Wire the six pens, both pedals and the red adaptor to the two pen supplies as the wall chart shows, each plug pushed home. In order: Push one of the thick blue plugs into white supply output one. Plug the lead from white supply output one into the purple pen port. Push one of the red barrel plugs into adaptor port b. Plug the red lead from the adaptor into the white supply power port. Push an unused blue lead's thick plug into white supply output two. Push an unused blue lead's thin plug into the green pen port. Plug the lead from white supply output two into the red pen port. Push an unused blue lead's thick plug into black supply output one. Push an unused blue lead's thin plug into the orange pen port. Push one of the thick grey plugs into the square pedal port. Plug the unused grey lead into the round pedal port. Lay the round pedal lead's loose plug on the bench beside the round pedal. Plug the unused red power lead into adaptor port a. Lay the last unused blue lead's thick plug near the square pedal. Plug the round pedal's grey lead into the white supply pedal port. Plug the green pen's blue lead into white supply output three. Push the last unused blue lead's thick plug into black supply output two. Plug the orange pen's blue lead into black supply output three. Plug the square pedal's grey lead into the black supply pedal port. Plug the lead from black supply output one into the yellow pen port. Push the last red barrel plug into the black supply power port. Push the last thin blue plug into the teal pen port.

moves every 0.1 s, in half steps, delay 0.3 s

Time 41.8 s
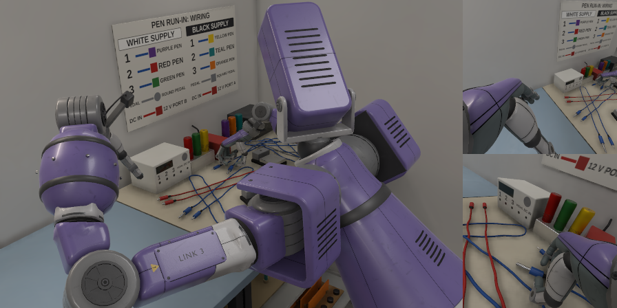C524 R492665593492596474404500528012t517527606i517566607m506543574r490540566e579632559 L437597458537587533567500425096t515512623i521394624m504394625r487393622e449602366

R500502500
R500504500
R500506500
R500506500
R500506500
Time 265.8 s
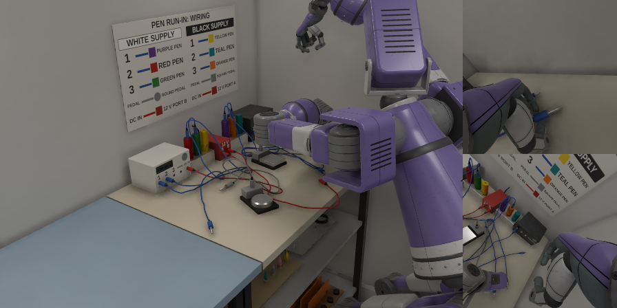C524 R570576641534594495427530561013t517527606i518567607m506543574r490540566e629560601 L587667635528596501503500400012t517472606i517434608m506457574r490460566e523615555

Li500505500
Lt500498500i500505500
Lt500497500i500503500
Lt501497499i501504498r500500499
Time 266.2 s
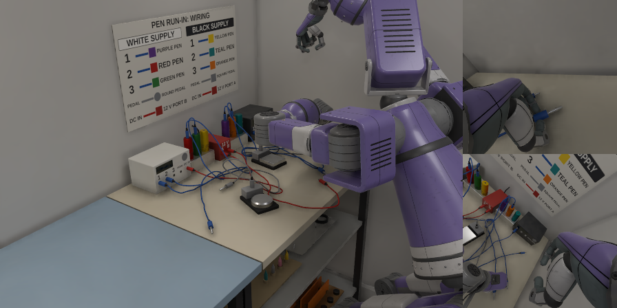C524 R570576641534594495427530561013t517527606i518567607m506543574r490540566e629560601 L587667635528596501503500400004t517468606i518441608m506457574r490460566e523615555

Lt501489494i502511493m500500497r500500497
Lt502482489i504518487
L500500500i504517489m500500497r500500497
Lt502486493i503514492m500500497r500500497
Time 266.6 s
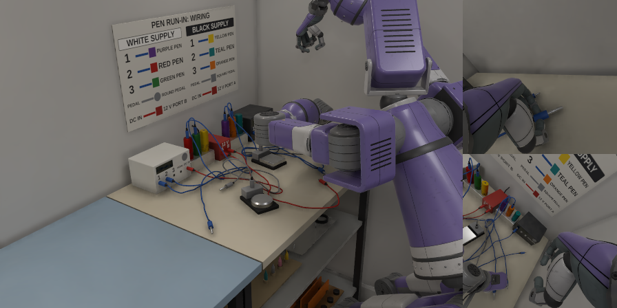C524 R570576641534594495427530561013t517527606i518567607m506543574r490540566e629560601 L587667635527596501503500400002t518466606i518443607m506457573r490460565e523615555

Lt501491497i502510496m500500497
Lt501492497i502509496m500500497r500500497
Li502510495m500500497
L500494500m500500497r500499497
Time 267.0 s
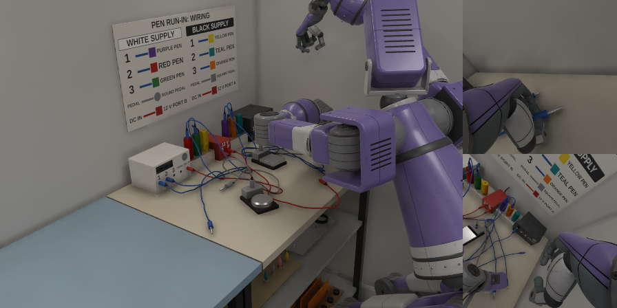C524 R570576641534594495427530561013t517527606i518567607m506543574r490540566e629560601 L587667635527596501503500400000t517465605i519443607m506457569r490460561e523615555

L500484498
L497470494m500500497r500499498
L494460487500502500500
L484458468500506500500m500499498r500499498
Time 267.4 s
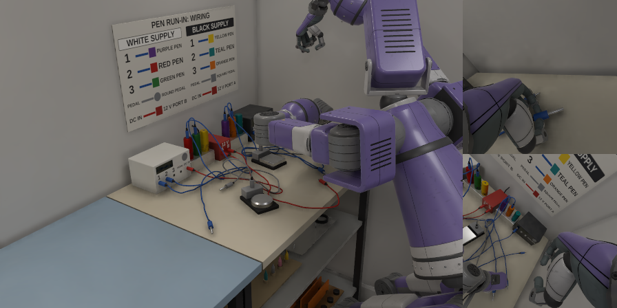C524 R570576641534594495427530561013t517527606i518567607m506543574r490540566e629560601 L587666635527596501503500400001t517465606i520443608m506457566r490459558e523614555

L469460443500514500500
L457468423498524500500t502490495i501511494m500499499r500499499e429480444
L449474411498532500500t502488494i501513492e424482432
L445482408498536498500t503486493i502515491e427488424
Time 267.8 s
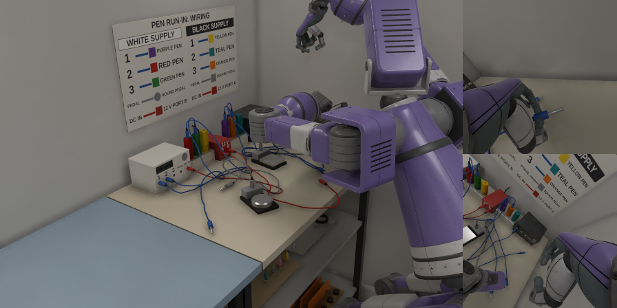C524 R570576641534594495427530561013t517527606i518567607m506543574r490540566e629560601 L584657629527596500498501400001t517465606i520443608m506456563r490458556e516611551

L441488406498538498500t503484491i502517489
L437492409498540498500t503482490i501518488
L433498411498542500500t504480488i504519486
L430502416498542500500
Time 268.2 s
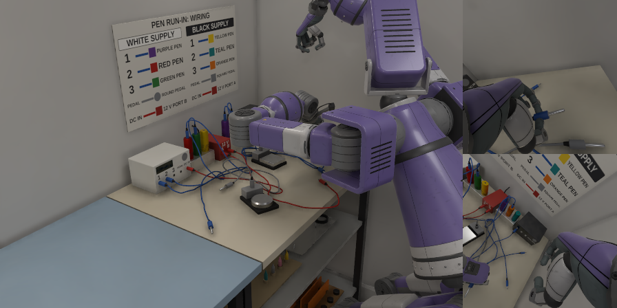C524 R570576641534594495427530561013t517527606i518567607m506543574r490540566e629560601 L573653610527596493475500403001t517465605i519443608m506455563r490457556e501608535

L424506418496542498500
L421510427496538498500i504519487e471510425
L414512438498536500500e478508434
L425524446498530500500e486514445
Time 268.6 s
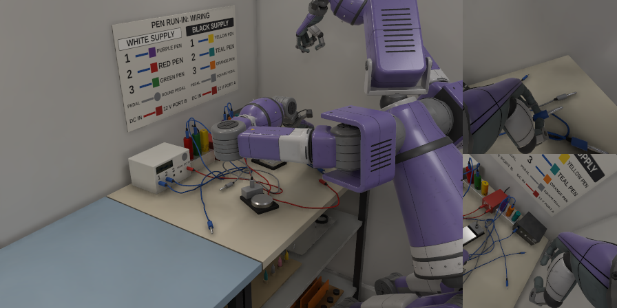C524 R570576641534594495427530561013t517527606i518567607m506543574r490540566e629560601 L558653592523596485448500415001t518465605i519443607m506455563r490457556e492611517

L453542461498522500500e494520466
L478552470498516500500
L500546480t502484492i503516490m500499500
L507532487t501489495i502512493m500499499r499499499
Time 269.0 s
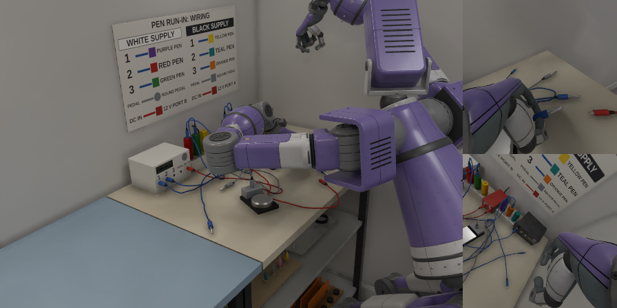C524 R570576641534594495427530561013t517527606i518567607m506543574r490540566e629560601 L544658580520596480431499427001t518465605i519443607m506455563r490457556e488614506

L505516493t501492497i501509495
hold
L500500500
hold
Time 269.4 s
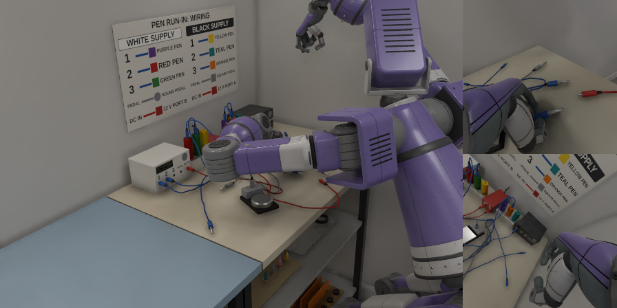C524 R570576641534594495427530561013t517527606i518567607m506543574r490540566e629560601 L544665577519596479429499430002t517465606i519443608m506454562r489456555e488617504

hold
hold
hold
Lm500500501r501501501
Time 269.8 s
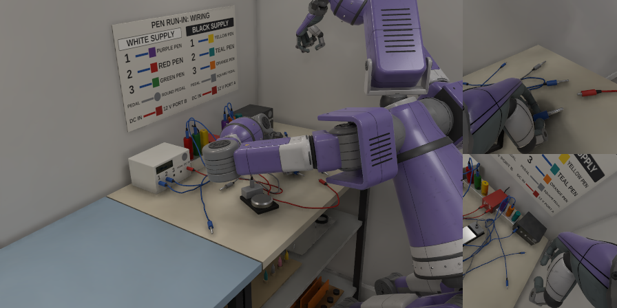C524 R570576641534594495427530561013t517527606i518567607m506543574r490540566e629560601 L544665577519596479429499430002t517466606i518443608m506454562r489456555e488617504

hold
hold
hold
hold
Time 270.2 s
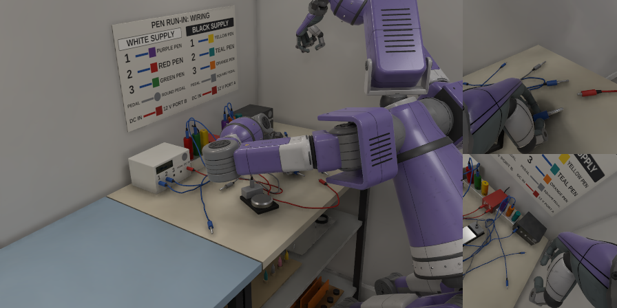C524 R570576641534594495427530561013t517527606i518567607m506543574r490540566e629560601 L544665577519596479429499430002t517466606i518443608m506454562r490457555e488617504

L500502500
L500504500
L500508500
L500508500
L500508500
L500508500
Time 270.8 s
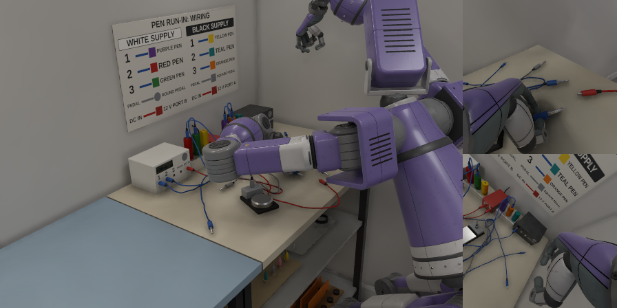C524 R570576641534594495427530561013t517527606i518567607m506543574r490540566e629560601 L544666577519596479429499430002t517466606i518443608m506454562r490457556e488617504

L500506500
L500500500t502489495i502511494
Lt503488494i503512493
hold
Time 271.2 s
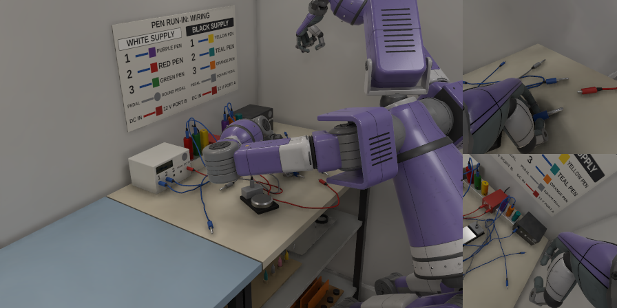C524 R570576641534594495427530561013t517527606i518567607m506543574r490540566e629560601 L544667577519596479429499430002t517466606i518443608m506454562r490457556e489618504

Lt502488494
hold
hold
Lt502489495i503511494
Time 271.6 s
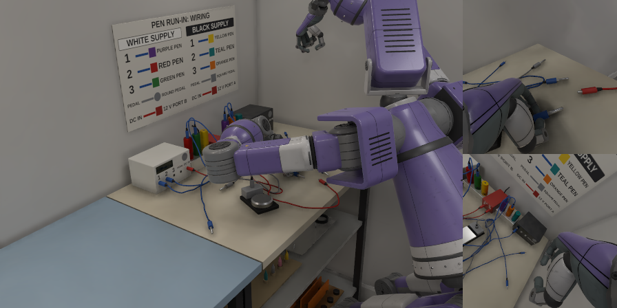C524 R570576641534594495427530561013t517527606i518567607m506543574r490540566e629560601 L544667577519596479429499430002t518466606i518443608m506454562r490457556e489618504

Lt501495498i501505497
Lt500501500i498500500
Li495499500
Lt501502500i499499500
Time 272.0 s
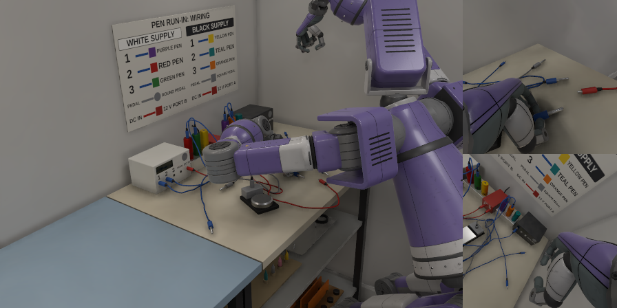C524 R570576641534594495427530561013t517527606i518567607m506543574r490540566e629560601 L544667577519596479429499430002t518466606i524444608m506454563r490457556e489618504

Lt500502500i499498500
Lt500504500i499496499
Lt499509500i498489499m500501505r500502504
Lt499507500i498489499m500501506r500503506
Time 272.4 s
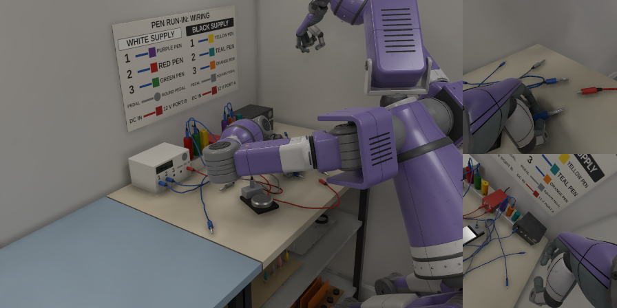C524 R570576641534594495427530561013t517527606i518567607m506543574r490540566e629560601 L544667577519596479429499430005t518468606i519441608m506454563r490457556e489618504

Lt500503500i499495500m500500506r500502508
Lm500501508r500501507
Lt500497500i500504500m500501505r500500504
Lt500493498i501507498m500501500r500499499
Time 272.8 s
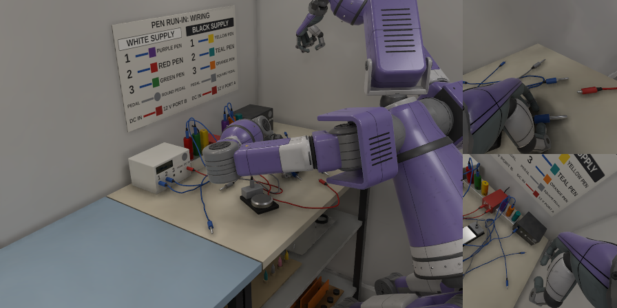C524 R570576641534594495427530561013t517527606i518567607m506543574r490540566e629560601 L544667577519596479429499430018t517476606i517431607m506455568r490460560e489618504

Lt500500501i500500501m500500501r500500501
Lt500502501i500498501r500500501
hold
hold
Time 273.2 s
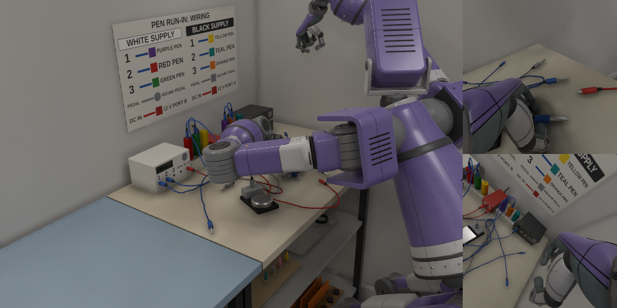C524 R570576641534594495427530561013t517527606i518567607m506543574r490540566e629560601 L544667577519596479429499430010t517471605i518436606m506456572r490460564e489618504

hold
L500486498i500499500
L500468498i499499500
L500450498498496500500
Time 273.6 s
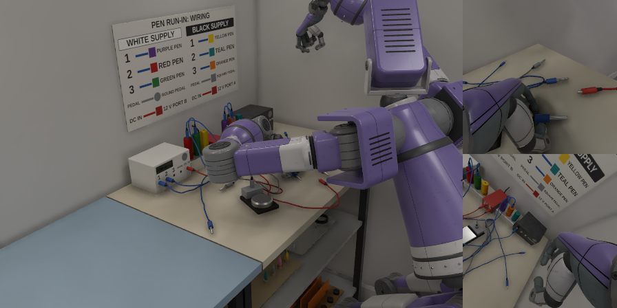C524 R570576641534594495427530561013t517527606i518567607m506543574r490540566e629560601 L544667577519596479429499430015t517474606i518433608m506456574r490460566e489618504

L497436492496492500500
L484420470494482503500
L474410447490470503500
L468404431488460503500e490446415
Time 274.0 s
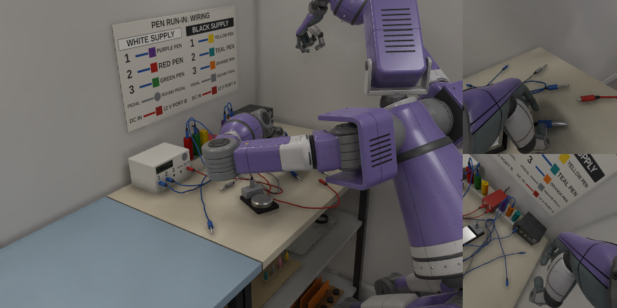C524 R570576641534594495427530561013t517527606i518567607m506543574r490540566e629560601 L544657576519596479431498428015t517474607i517432608m506456574r490460566e488614503

L463402424486454502500e497448410
L463406422484454500500e503458409
L463406422482452500500
L463404422482452498500
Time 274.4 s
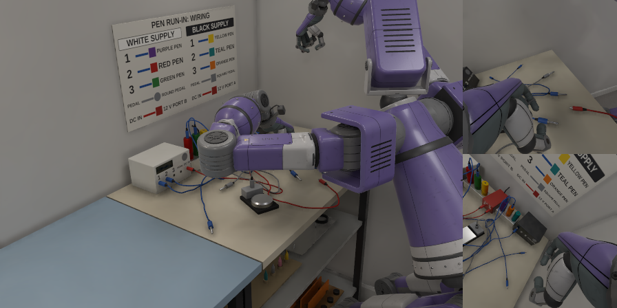C524 R570576641534594495427530561013t517527606i518567607m506543574r490540566e629560601 L538638563523595477453491412015t517474607i517432608m506456574r490460566e486604486

L463408424484456498500
L463412426486464498500
L466420433490470497500
L474434447494482497500
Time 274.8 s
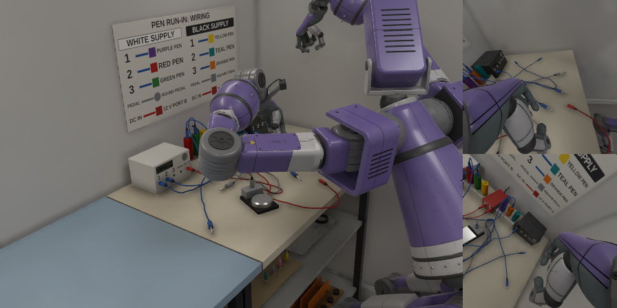C524 R570576641534594495427530561013t517527606i518567607m506543574r490540566e629560601 L531618547532592476484480403015t517474607i517432608m506456574r490460566e489598470

L479450460496494498500
L487472477
L495490493498500500500
hold
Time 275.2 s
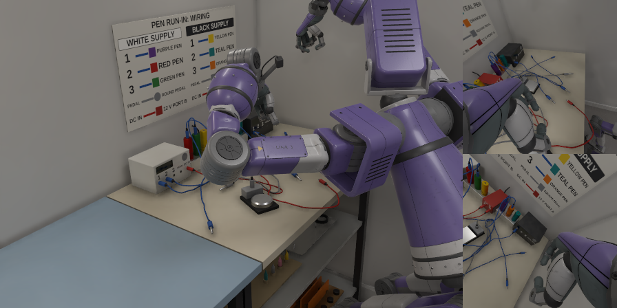C524 R570576641534594495427530561013t517527606i518567607m506543574r490540566e629560601 L525604535537590477498476403015t517474607i517432608m506456574r490460566e491597462

hold
hold
B500502501
B499504502
B498507503
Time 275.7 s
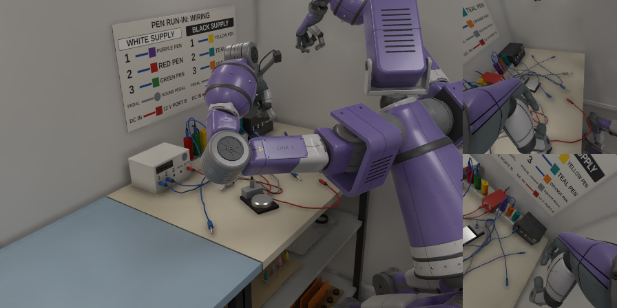C524 R570576641534594495427530561013t517527606i518567607m506543574r490540566e629560601 L525603534537590477499476403015t517474607i517432608m506456574r490460566e491596462

B498511505
B497514507
B496517508
B496519509
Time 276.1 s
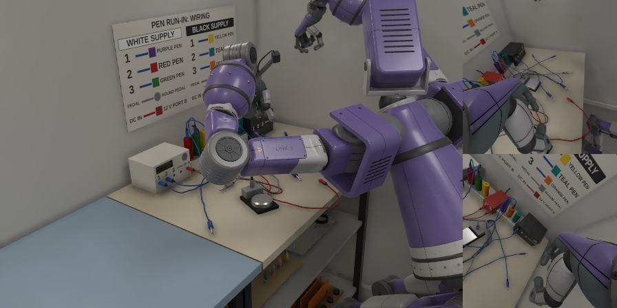C524 R567576640534594495426530560013t517527606i518567607m506543574r490540566e626560600 L523603532537590477499475403015t517474607i517432608m506456574r490460566e489596460

L502500500 B495523510
B495525512
B494528513
B494530514
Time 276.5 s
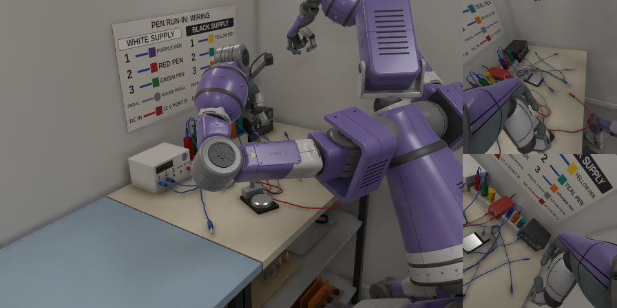C524 R559576633535594496425530558013t517527606i518567607m506543574r490540566e618560594 L517603525537590478501475403015t517474607i517432608m506456574r490460566e485596451

B493532515
B492534516
B492535517
B492537517
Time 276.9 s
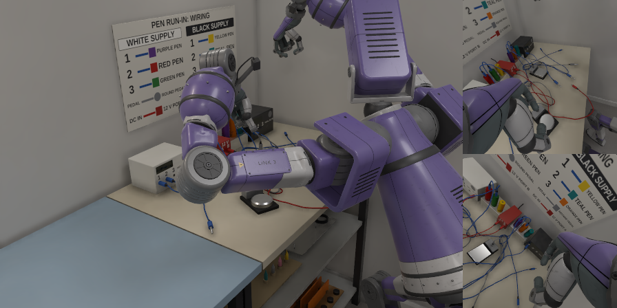C524 R545576622535594497423530556013t517527606i518567607m506543574r490540566e604560585 L507603512538590479505475403015t517474607i517432608m506456574r490460566e477596436

B491538518
B491540519
B491540519
B491541519
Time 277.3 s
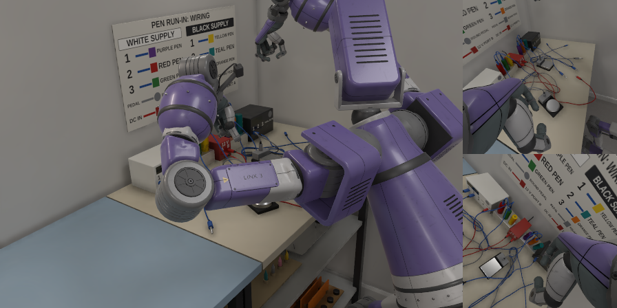C524 R528577608535594499420530552013t517527606i518567607m506543574r490540566e589560573 L496603496539590481510475404015t517474607i517432608m506456574r490460566e469596418

B491541519
B491542520
B491541520
B491540519
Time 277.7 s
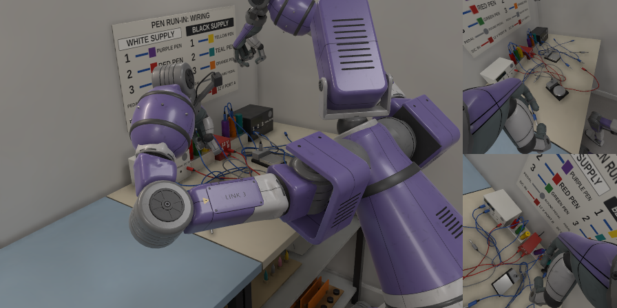C524 R509577591535594501417530547013t517527606i518567607m506543574r490540566e572560559 L484603477540590483515475404015t517474607i517432608m506456574r490460566e462596398

B491540519
B491540518
B491538517
B492536517
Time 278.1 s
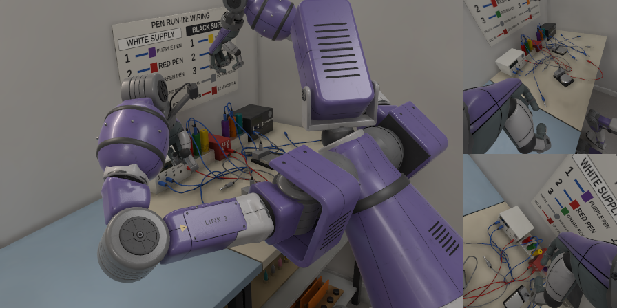C524 R492577572535594503415530542013t517527606i518567607m506543574r490540566e556560544 L473603457541590486521475405015t517474607i517432608m506456574r490460566e455596377

B492535517
B493533516
B493531515
B494529514
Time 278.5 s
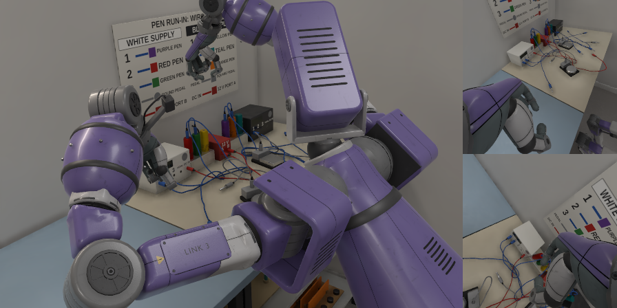C524 R477576554535594505413530538013t517527606i518567607m506543574r490540566e543560530 L463603439542590488525475406015t517474607i517432608m506456574r490460566e450596358

B494527512
B495524511
B495521510
B496519509
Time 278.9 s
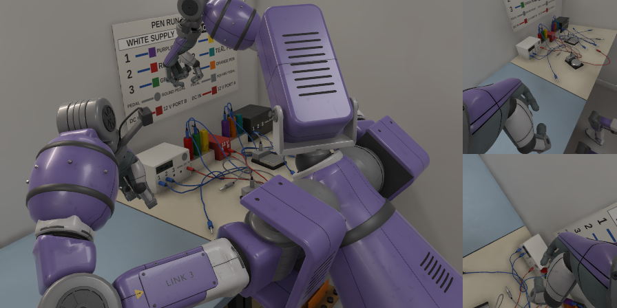C524 R465576538534594506411530534013t517527606i518567607m506543574r490540566e532560518 L456603423542590490529476408015t517474607i517432608m506456574r490460566e447596342

L500500500 B497516507
B497513506
B498509505
B499506503
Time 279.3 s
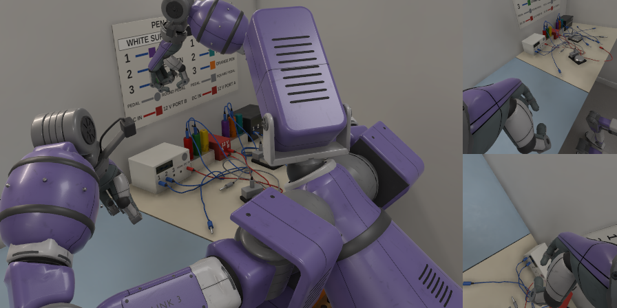C524 R457576528534594507410530532013t517527606i518567607m506543574r490540566e526560510 L452603412542590491532476408015t517474607i517432608m506456574r490460566e445596332

hold
hold
hold
hold
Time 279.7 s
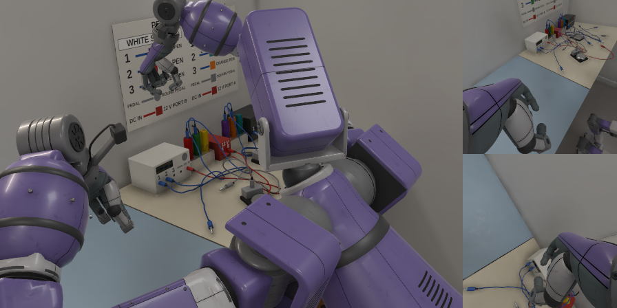C524 R454576524534594508410530531013t517527606i518567607m506543574r490540566e524560507 L450603407543590491533476409015t517474607i517432608m506456574r490460566e444596329

hold
R502506504
R523540523496504504500
R544576545493510509500
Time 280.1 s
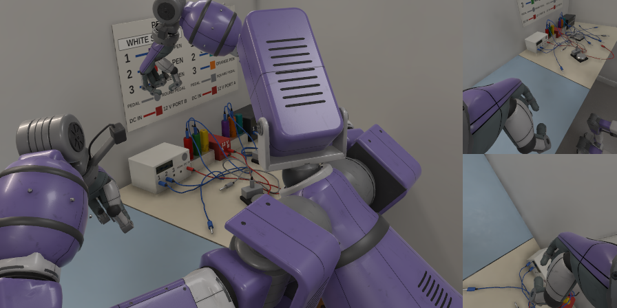C524 R454576524534594508410530531013t517527606i518567607m506543574r490540566e524560508 L450603408543590491533475409015t517474607i517432608m506456574r490460566e444596329

R557596560489516513500
R557596560488518516500e599562571
R555596556488520518500e599560557
R555598554488522520500
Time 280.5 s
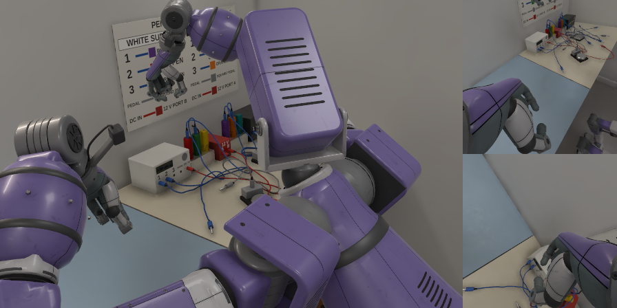C524 R460587530530595504410528534013t517527606i518567607m506543574r490540566e536568520 L450603408543590491533476409015t517474607i517432608m506456574r490460566e444596329

R557598558488524521500
R559596558488524521500
R557596556488522521500
R559600558491522523500
